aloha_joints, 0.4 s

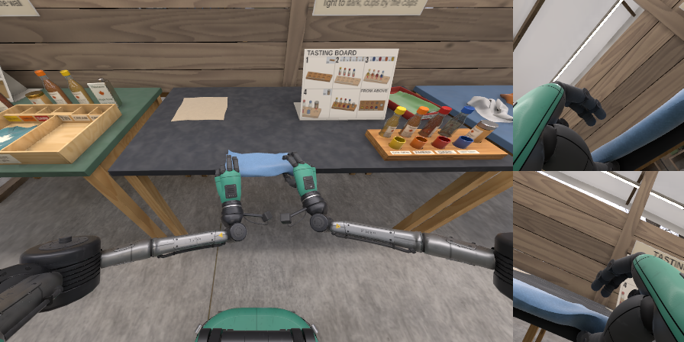R joints 56 49 -92 100 -70 -58 139, 577 -106 14, 84 32 -44, 47 -1 88, 50, tips 15 14 125, 23 79 125, 6 80 125, -10 40 66, -22 39 59. L joints 50 29 -89 91 -67 -88 109, 570 86 17, 93 20 -30, -31 0 -95, 50, tips 15 -14 124, 24 -80 125, 6 -80 125, -10 -41 66, -21 -39 60. Torso joints 220. Base. Head 0 38. Camera 152 0 449, 68 0 -73, 0 -100 0
[0.871, 0.507, -1.561, 1.584, -1.168, -1.531, 1.907, 0.52, 0.015, -0.014, 0.124, 0.024, -0.080, 0.125, 0.006, -0.080, 0.125, -0.010, -0.041, 0.066, -0.021, -0.039, 0.060, 0.981, 0.848, -1.612, 1.752, -1.218, -1.020, 2.431, 0.52, 0.015, 0.014, 0.125, 0.023, 0.079, 0.125, 0.006, 0.080, 0.125, -0.010, 0.040, 0.066, -0.022, 0.039, 0.059, 0.220, 0.000, 0.000, 0.000, 0.001, 0.665]

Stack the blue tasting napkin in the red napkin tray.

[0.871, 0.523, -1.556, 1.626, -1.167, -1.537, 1.882, 0.52, 0.015, -0.015, 0.124, 0.023, -0.080, 0.125, 0.006, -0.080, 0.125, -0.010, -0.041, 0.066, -0.021, -0.039, 0.060, 0.984, 0.872, -1.603, 1.798, -1.200, -1.017, 2.403, 0.53, 0.015, 0.014, 0.125, 0.023, 0.080, 0.125, 0.006, 0.080, 0.125, -0.010, 0.040, 0.066, -0.022, 0.040, 0.059, 0.220, 0.000, 0.000, 0.000, 0.001, 0.665]
